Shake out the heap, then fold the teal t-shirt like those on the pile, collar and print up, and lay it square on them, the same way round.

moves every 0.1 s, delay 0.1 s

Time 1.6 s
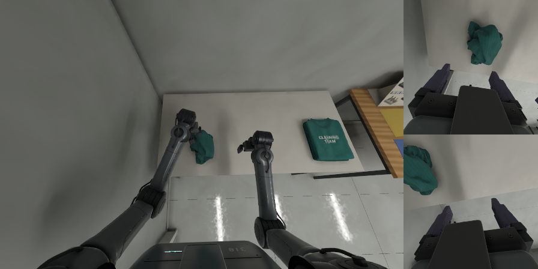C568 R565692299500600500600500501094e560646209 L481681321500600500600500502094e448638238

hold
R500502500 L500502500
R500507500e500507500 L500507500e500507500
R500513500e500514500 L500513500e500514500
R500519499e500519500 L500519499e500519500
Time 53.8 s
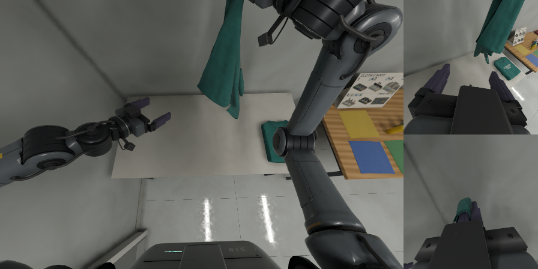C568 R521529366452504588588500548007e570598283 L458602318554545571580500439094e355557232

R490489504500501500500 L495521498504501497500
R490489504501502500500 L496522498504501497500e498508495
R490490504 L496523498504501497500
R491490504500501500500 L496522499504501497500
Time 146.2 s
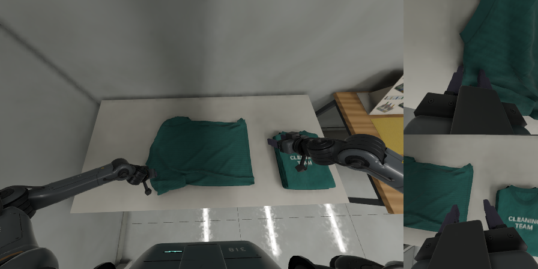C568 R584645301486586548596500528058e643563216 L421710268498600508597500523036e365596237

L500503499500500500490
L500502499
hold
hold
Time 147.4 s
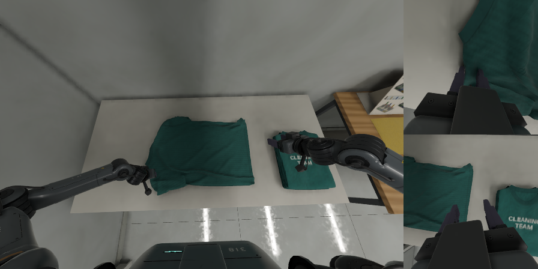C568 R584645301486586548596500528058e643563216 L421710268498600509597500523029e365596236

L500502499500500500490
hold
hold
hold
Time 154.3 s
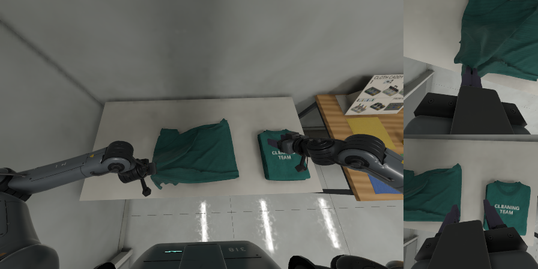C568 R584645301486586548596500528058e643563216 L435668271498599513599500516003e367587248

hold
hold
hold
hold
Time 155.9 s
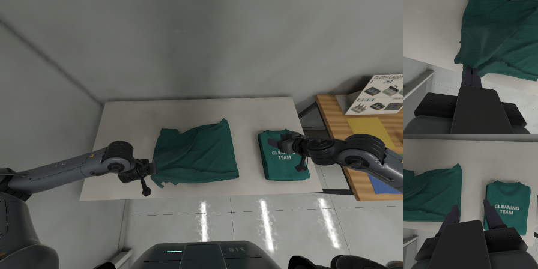C568 R584645301486586548596500528058e643563216 L435668271498599513599500516003e367587248

hold
hold
hold
hold
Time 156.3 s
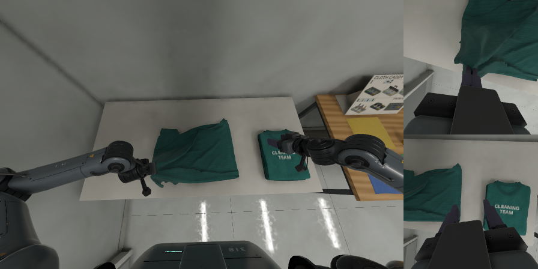C568 R584645301486586548596500528058e643563216 L435668271498599513599500516003e367587248

hold
hold
hold
B500500501
B501500502
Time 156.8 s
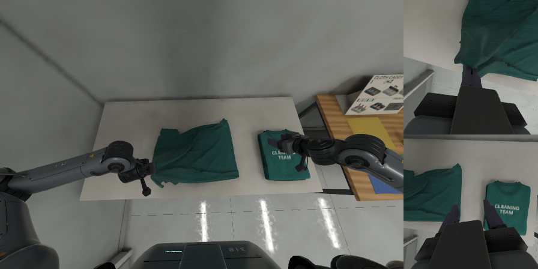C568 R584645301486586548596500528058e643563216 L435668271498599513599500516003e367587248

L501499501500501500500 B501499503
B501499504
L502500501500501500500 B501499506
L502500502500502500500 B501499507
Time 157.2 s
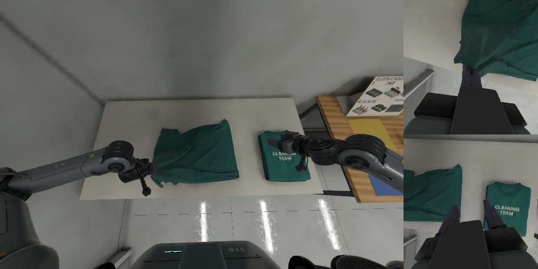C568 R584645301486586548596499528058e643563215 L436668271498599513599500515003e367587249

L502500502 B501498507
L503500502500502500500 B501498508
L503500502 B502498509
L502499503500502500500 B502497511
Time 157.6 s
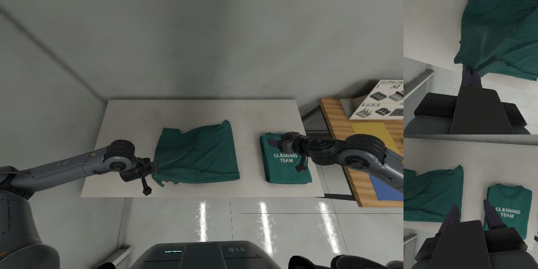C568 R584645301486587548596499528058e643563215 L437668272498599513599500512003e368587250

L503499504500502500500 B502497512
L504500503500503500500 B502497512
L504500503500503500500 B502497513
L505500503500503500500 B503497514
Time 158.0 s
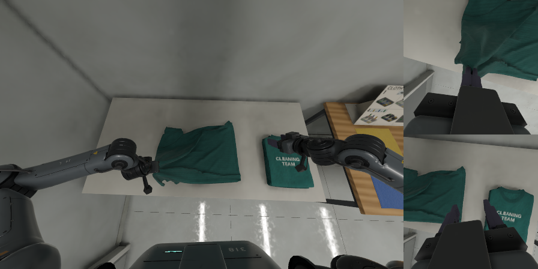C568 R584645301486586548596500528058e643563215 L438668273499599513600500509003e369588251

L505500503500503500500 B503497515
L504500504500503500500 B503496516
L505500504500503500500e504498507 B503496517
L506500504500504500500 B503496518
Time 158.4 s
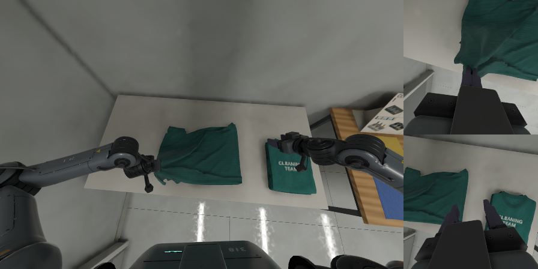C568 R584645301486587548596500528058e643563214 L440668275499599513600500504003e371588253

L505499504500504500500 B503496518
L506499504500504500500 B503496519
L507500504500504500500 B504495520
L507500504500504500500 B504495520
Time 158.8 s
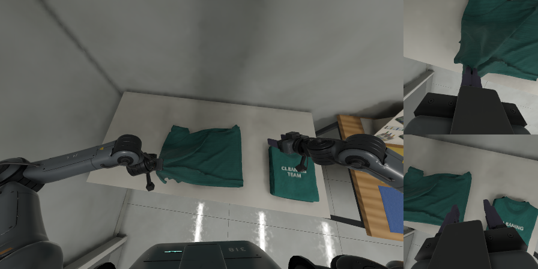C568 R584645301486587548596500528058e643562214 L443668277500599513600500498003e373588256

L507500504500504500500 B504495521
L507500504500504501500 B504495521
L507500504500504500500 B504495522
L508499504500505500500 B504495522
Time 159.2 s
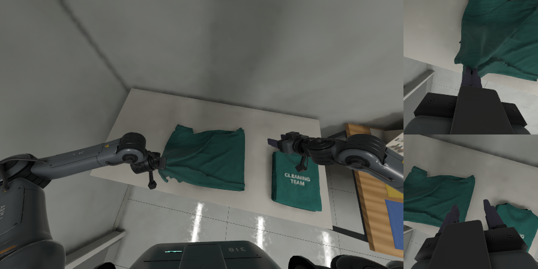C568 R584645301486587548596500528058e643563214 L446668278501599513600501492003e375589259

L507499504500505500500 B504495523
L508500504500505500500 B504495523
L508500504500505500500e506498507 B504495524
L509500504500505500500 B504494524
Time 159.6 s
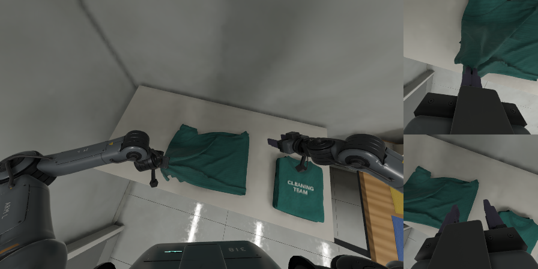C568 R584645301486587548596500528058e643563214 L450668280502599513599500485003e378590261

L509499504500505500500 B505494524
L509500503500505500500 B505494524
L508500504500505500500 B504495525
L509500503500505500500 B504495525
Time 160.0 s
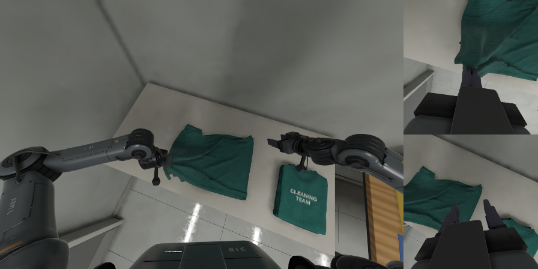C568 R584645301486586548596499528058e643563214 L454668282503599513597500477003e381590264

L509500502500505500500 B505494525
L509500503500505500500 B505494525
L509500503500505500500 B504494525
L509499502500505500500 B504495524
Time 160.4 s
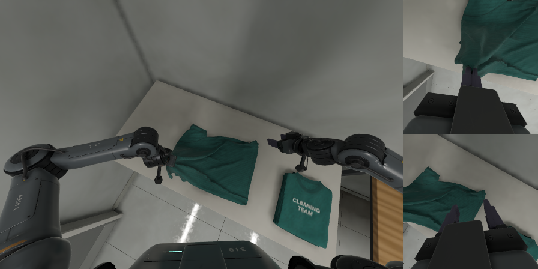C568 R584645301486586548596499528058e643563214 L458668283504599513595500470003e384590267

L510499502500505500500 B505495524
L509500503500505500500 B505494524
L509500502500504500500 B504494525
L509500501500504500500 B504495524
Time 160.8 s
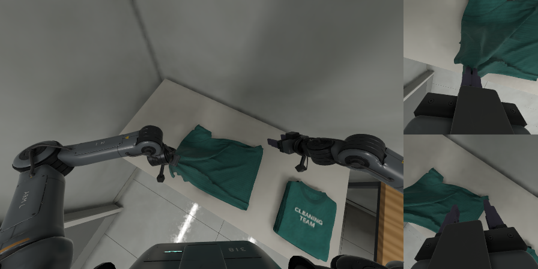C568 R584645301486586548596499528058e643563214 L462668284505599512593500463003e387591269

L508500501500505500500 B504495524
L509499502500505500500 B504494523
L509500501500505500500e507497506 B504494523
L509500501500504500500 B504495522
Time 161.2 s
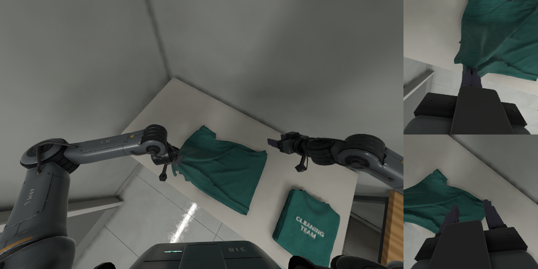C568 R584645301486587548596500528058e643563214 L466668284506599512590500456003e391592271

L508500501500504500500 B504495522
L507500501500505500500 B504495521
L508499501500505500500 B504495521
L508499500500504500500 B504496521
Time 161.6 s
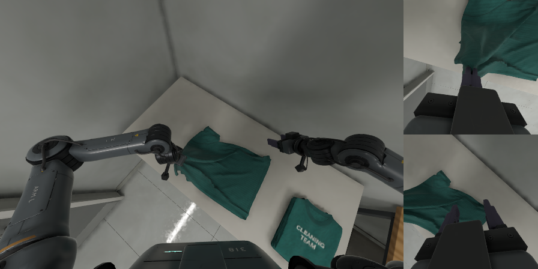C568 R584645301486587548596499528058e643563214 L469668285507599511587500450003e394591273

L507500500500503500500 B504496520
L507500500500504500500 B503496519
L508500500500504500500 B503496518
L507500500501503500500 B503496517
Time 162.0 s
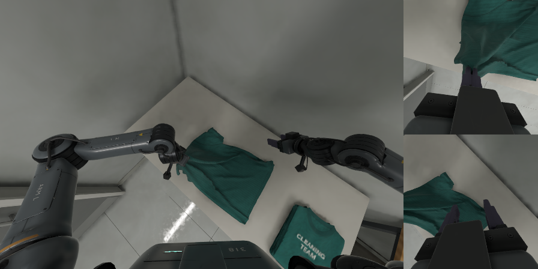C568 R584645301486587548596499528058e643563214 L473668285507599511584500445003e396592274

L505499501501503500500 B503496516
L506499500500504500500 B503496516
L506500499500503500500 B503496515
L505500500500503500500 B503497514
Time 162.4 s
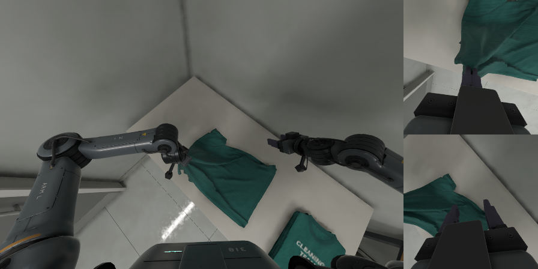C568 R584645301486587548596500528058e643563215 L476668285508599511581500441003e399592275

L505500499500503500500 B502497513
L504500500500502500500 B502497513
L505500499500502500500 B502497512
L504500500500502500500 B502498510
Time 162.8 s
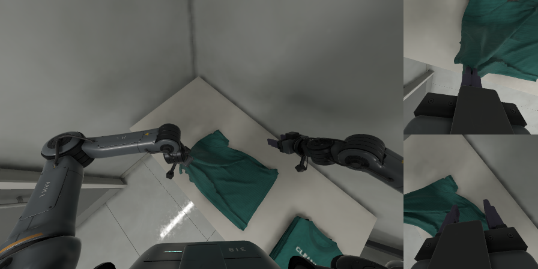C568 R584645301486587548596500528058e643563215 L478668284508599511579500438003e400592276

L503500500500502501500 B502498509
L502500500500502500500 B502498509
L503499500 B501498508
L502499499500501500500 B501499506
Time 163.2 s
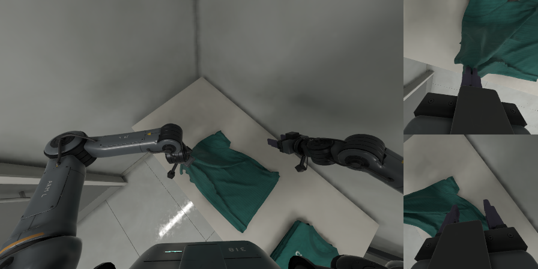C568 R584645301486586548596499528058e643563215 L479668284509599511577500436003e402592276

L502500499 B501499505
L502500500500501500500 B501499504
B500499503
hold
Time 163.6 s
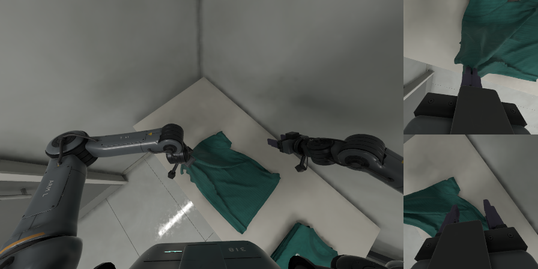C568 R584645301486586548596500528058e643563215 L480668284509599510576500435003e403593277

L500500500 B500500501
hold
hold
hold
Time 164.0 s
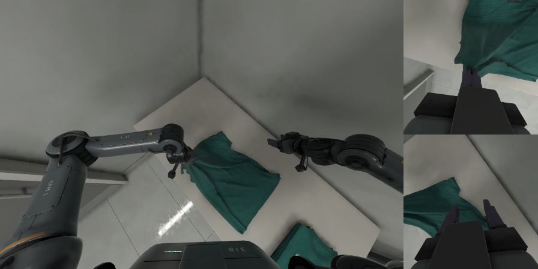C568 R584645301486586548596500528058e643563216 L480668284509599510576500435003e403593277

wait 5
R500501500
R500503500 L500499500
R500505500e500506500 Le500498503
R500507500e500508500 Le500498505
R499508500e500510500 Le500499505
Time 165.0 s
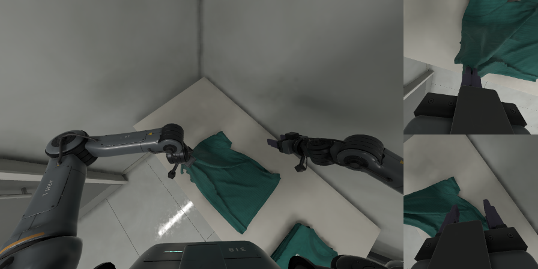C568 R584645301486587548596499528058e643563216 L480667284509599511576500435003e403591277

R500510500e500511500 Le500498505
R500512500e500513500 Le501498506
R500514500e500514500 Le501498506
R500516500e500515500 L500499500e501498506
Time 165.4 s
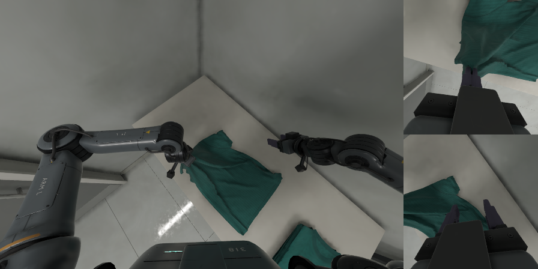C568 R584645301486586548596500528058e643563216 L480662284509599511576500435003e403586279

R500517500e500517500 Le501498505
R500518501e500519500 Le500498505
R500519500e500519500 Le500498505
R500520500e500520500 Le500498504
